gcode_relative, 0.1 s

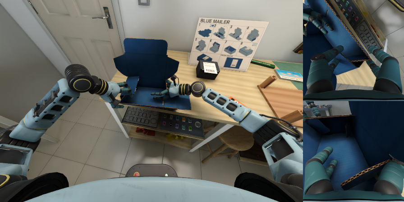R 540 -34 830, 33 88 -34, 94 -35 0, 100, tips 19 -56 131, 19 61 129, -19 58 131, -19 -50 132. L 441 132 873, 33 -41 -85, -50 68 -53, 56, tips 18 42 131, 19 -30 131, -19 -45 130, -19 41 131. Base. Head 0 53. Camera 121 1 1267, 61 0 -80, 0 -100 0

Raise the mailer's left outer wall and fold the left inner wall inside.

T1 G91 G1 X0.0 Y0.0 Z0.0 A0.0 B0.0 C0.0 S84.9
T1 M100 (index) 0.0 -1.1 0.0
T1 M100 (ring) 0.0 -1.1 -0.1
T2 G91 G1 X0.0 Y0.0 Z0.0 A0.4 B0.3 C0.0 S85.2
T2 M100 (index) 0.0 -2.5 -0.5
